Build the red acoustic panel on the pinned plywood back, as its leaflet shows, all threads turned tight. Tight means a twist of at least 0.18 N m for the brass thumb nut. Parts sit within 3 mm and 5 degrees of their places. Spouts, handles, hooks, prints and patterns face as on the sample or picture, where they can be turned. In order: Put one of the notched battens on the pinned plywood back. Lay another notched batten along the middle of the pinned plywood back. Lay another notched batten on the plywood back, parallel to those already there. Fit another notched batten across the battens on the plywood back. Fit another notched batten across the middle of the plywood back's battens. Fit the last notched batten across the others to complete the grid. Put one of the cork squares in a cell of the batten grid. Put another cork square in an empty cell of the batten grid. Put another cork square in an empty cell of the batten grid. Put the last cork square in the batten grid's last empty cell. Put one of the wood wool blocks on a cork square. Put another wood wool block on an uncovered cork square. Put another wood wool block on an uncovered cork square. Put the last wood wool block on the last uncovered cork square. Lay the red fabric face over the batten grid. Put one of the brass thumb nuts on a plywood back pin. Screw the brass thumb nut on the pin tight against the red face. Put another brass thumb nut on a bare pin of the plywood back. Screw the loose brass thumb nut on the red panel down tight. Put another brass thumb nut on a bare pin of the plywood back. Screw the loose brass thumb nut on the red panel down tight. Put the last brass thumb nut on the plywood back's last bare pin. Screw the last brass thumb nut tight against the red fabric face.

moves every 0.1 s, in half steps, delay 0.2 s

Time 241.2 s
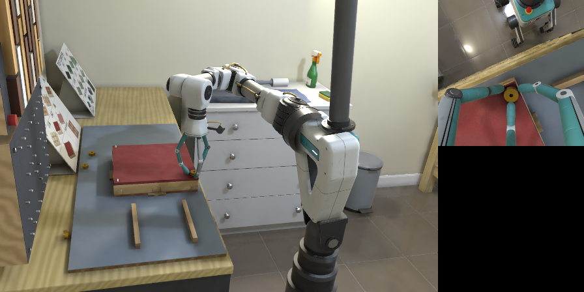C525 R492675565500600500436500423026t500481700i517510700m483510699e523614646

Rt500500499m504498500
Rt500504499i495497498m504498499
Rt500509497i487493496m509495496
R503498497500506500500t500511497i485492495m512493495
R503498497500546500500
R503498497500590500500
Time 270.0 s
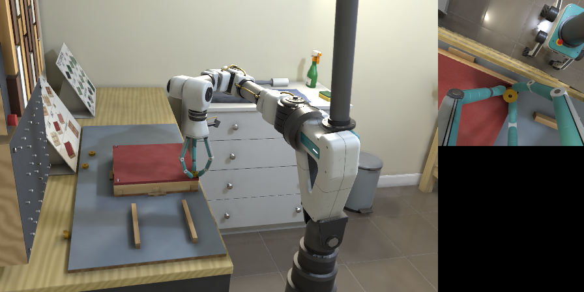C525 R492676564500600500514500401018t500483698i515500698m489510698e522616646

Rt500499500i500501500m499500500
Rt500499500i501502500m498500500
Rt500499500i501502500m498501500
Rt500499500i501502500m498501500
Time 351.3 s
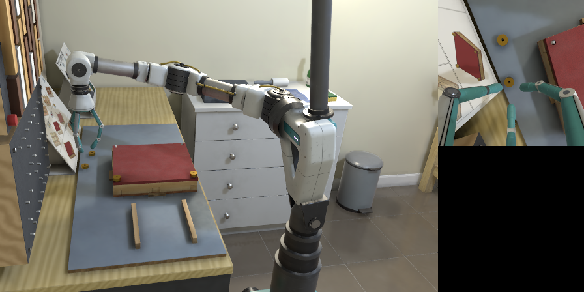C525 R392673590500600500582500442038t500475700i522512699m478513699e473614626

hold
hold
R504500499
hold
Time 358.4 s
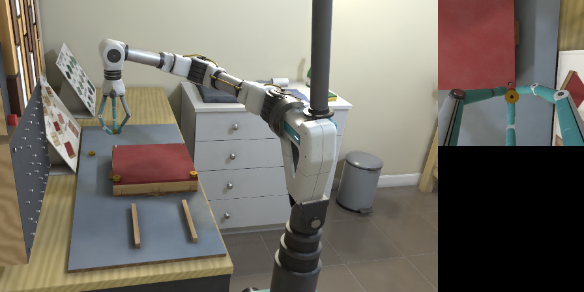C525 R415662610500600500404500529020t500486698i514508699m484509698e491611652

hold
R504516499
R506536498
R507554496502500499500
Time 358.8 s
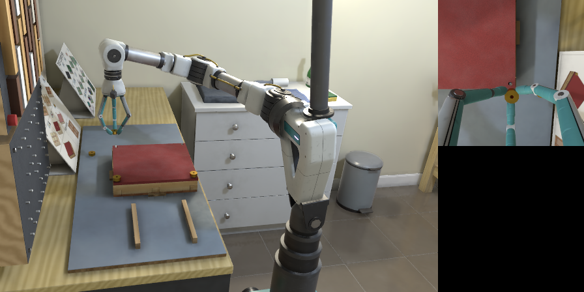C525 R415663610500600500404500529020t500486698i513508699m484509699e491611653

R506558495
R505548496
R505534496
R503520497
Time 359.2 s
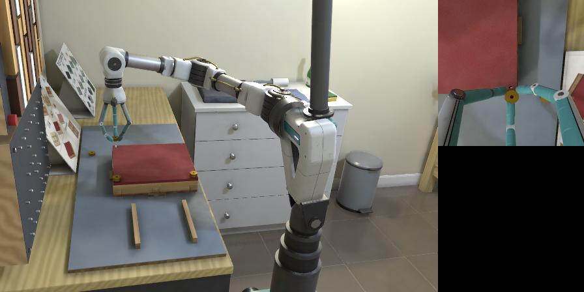C525 R415671610501600500404500529020t500486698i513508699m484509699e492614653

Rm513494495
R502506499
R502504499
hold
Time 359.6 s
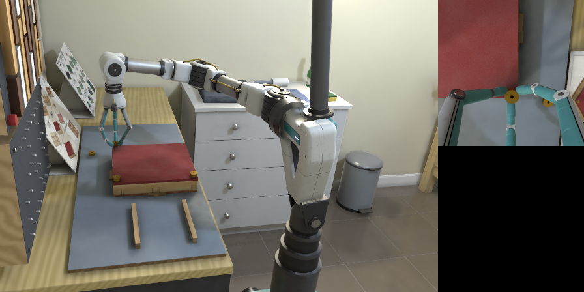C525 R415674610500600500404500529020t500486698i514508699m484510699e492615654

hold
Rt500505499i492496497m509495497
Rt500502499i497499499m503498499
R504500499t500499500i501500500m499500500
Rt500499500i501501500m499501500
Rt500498500i501501500m499501500
Rt500497500i502501500m498501500
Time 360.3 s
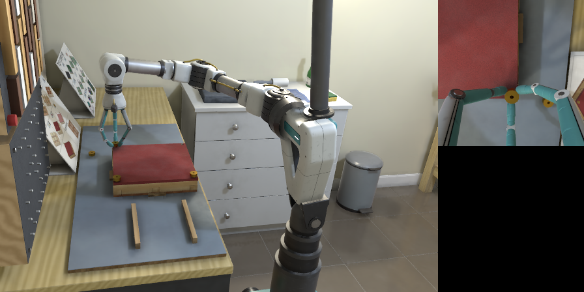C525 R416675610500600500404500529022t500485698i515509699m483510698e492615654

Rt500497500i502502500m498501500
Ri502501500m499501500
R502496499t500497500i502501500
R500496500t500497501m500500501
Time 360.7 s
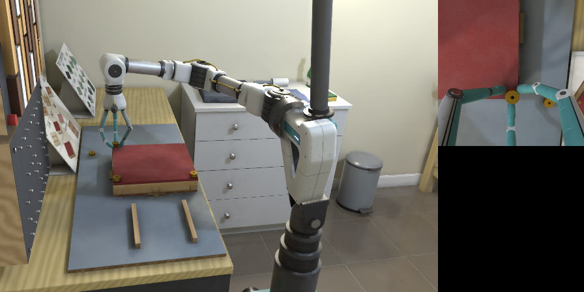C525 R416675610500600500404500529029t500481699i518511699m481512699e492615654

R498496501t500501501i499499501m500499501
R500496503t500503501i497498501m503498501
Rt500505500m504497500
Rt500505500i495497500m504497500
R502498499t500501500i495497500m505497500
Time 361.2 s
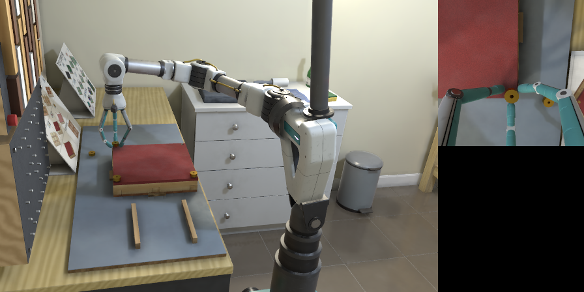C525 R415675611500600500404500529026t500482700i517510700m482510700e492615654

R502498499i499500499
Rt500504499i495497498m503498499
Rt500511496i488494495m509495496
Rt500513496i485492495m512494495
hold
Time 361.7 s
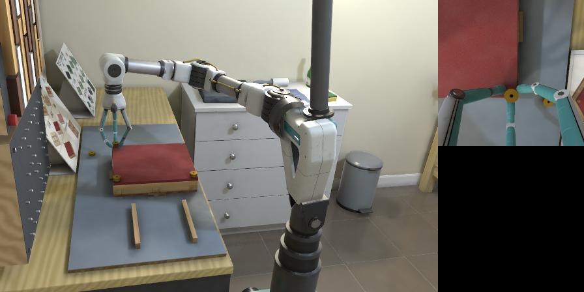C525 R415675611501600500404500529020t500484699i515508699m486508699e492615654

R502496499500508500500t500512496i485491495m514492495
R502496499500546500500i486492495m513493495
R502496499500588500500t500511497m512493496
R503496500501624502500i486494496
R502496499501642502500
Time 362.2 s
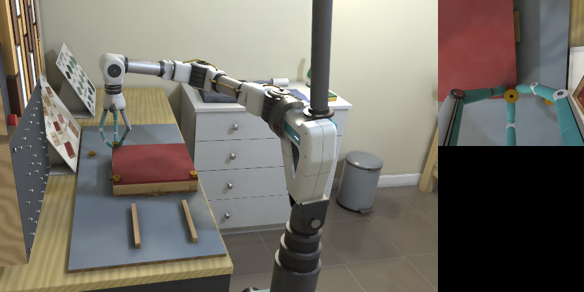C525 R415675611501600500411501545020t500484699i515507700m486508699e492616654

R503496500501650502500t500512496i485494495m512492495e500498500
R503498500500654500500t500513496i483493494m513491494
R503496500500654500500t500515495i481493493m515489493
R503496500500654500500i480492493m516489493
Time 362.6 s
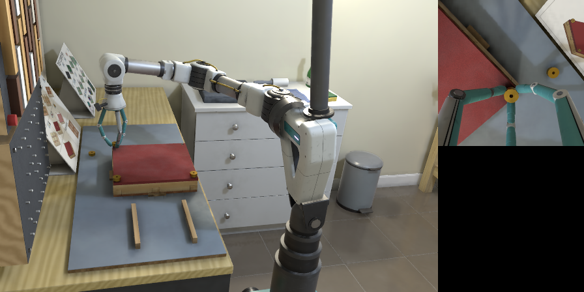C525 R415675610500600500467500594020t500484699i515507700m486508699e492616654

R503496500501654502500
R503496500501654502500
R504496499501654502500e500498500
R504496499500654500500
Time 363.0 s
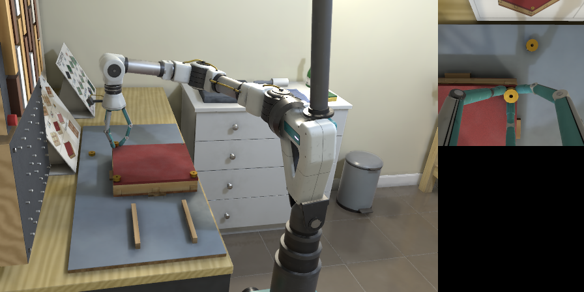C525 R415675611500600500546500589019t500484699i514507700m486507699e492616654

R504496499500654500500
R504496499500656500500
R504496499500656500500
R504496499500654500500
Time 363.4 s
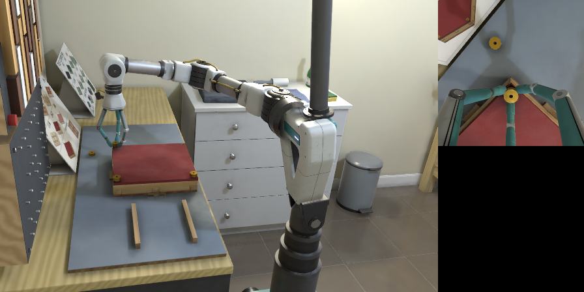C525 R415675611500600500596500527019t500484699i514507700m486507699e492616654

R504496499500654500500
R504496499500654500500e500498500
R504496499500654500500
R503496497500654500500
